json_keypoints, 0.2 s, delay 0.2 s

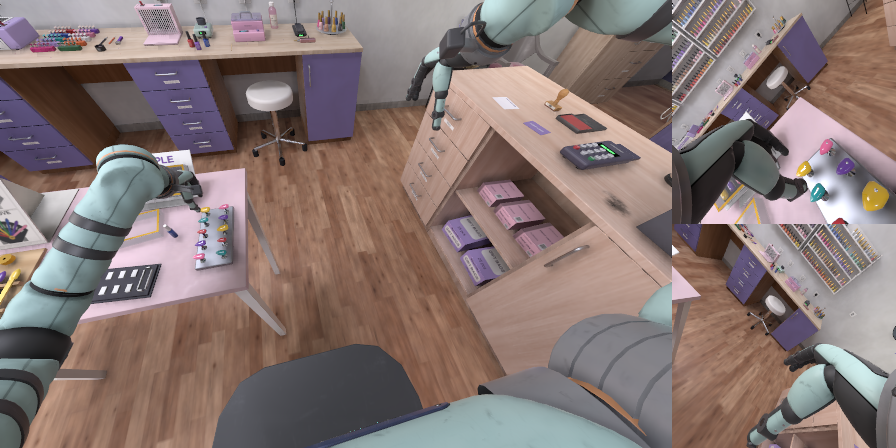R 500 -267 322, 0 0 -100, 100 0 0, 81, tips 13 -10 103, 18 89 104, 3 90 105. L 587 221 84, -1 0 -100, -100 0 1, 23, tips 13 -14 105, 13 -63 105, 5 -37 62. Base. Camera 152 -19 527, 55 -16 -82, -23 -97 4
{"right": {"points": [500.3, -267.1, 442.4, 449.6, -267.1, 322.5, 550.2, -267.1, 322.3], "thumb": [12.6, -10.3, 103.3], "index": [17.8, 89.0, 104.3], "middle": [3.4, 89.6, 105.3]}, "left": {"points": [587.9, 220.9, 204.4, 565.2, 220.9, 84.7, 608.4, 220.8, 84.2], "thumb": [12.9, -14.2, 104.6], "index": [13.2, -63.3, 105.3], "middle": [4.7, -36.7, 62.4]}, "base": [0.0, 0.0, 0.000]}

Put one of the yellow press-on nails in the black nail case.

{"right": {"points": [500.1, -267.2, 442.5, 449.4, -267.1, 322.6, 550.0, -267.1, 322.3]}, "left": {"points": [597.1, 223.3, 196.7, 580.3, 223.2, 76.7, 613.4, 223.2, 76.6], "thumb": [12.9, -21.8, 103.2], "index": [13.2, -54.4, 103.9], "middle": [5.7, -36.7, 62.4]}, "base": [0.0, 0.1, 0.000]}
